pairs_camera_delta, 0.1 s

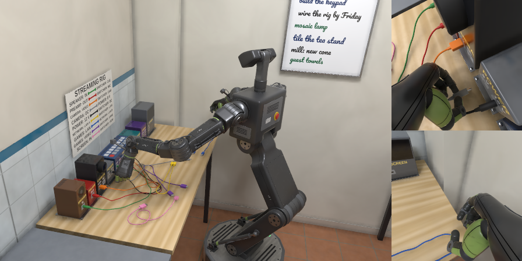R 119 -110 2329, -43 89 13, -51 -36 78, 11, tips 17 29 106, 17 65 108, 6 44 74, -10 41 66, -21 39 59. L -394 252 1790, -24 64 73, 22 -69 69, 1, tips 19 -34 106, 19 -55 108, 7 -45 62, -10 -43 55, -22 -42 51. Base. Camera 1826, 4 -91 -42

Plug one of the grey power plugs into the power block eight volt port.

R: position x=+0 y=+0 z=+0 grip=+1 thumb thumb_x=+0 thumb_y=+0 thumb_z=+0 index index_x=+0 index_y=+0 index_z=+0 middle middle_x=+0 middle_y=+0 middle_z=+0 ring ring_x=+0 ring_y=+0 ring_z=+0 little little_x=-1 little_y=+0 little_z=+0 | L: position x=-14 y=-1 z=+1 rotation rx=+0.5 ry=-0.9 rz=+1.9 grip=-1 thumb thumb_x=+1 thumb_y=-8 thumb_z=-4 index index_x=+2 index_y=+8 index_z=-5 middle middle_x=+0 middle_y=+0 middle_z=+0 ring ring_x=+0 ring_y=+0 ring_z=+0 little little_x=+0 little_y=+0 little_z=+0 | base forward=+0 left=+0 turn_left=+0.0
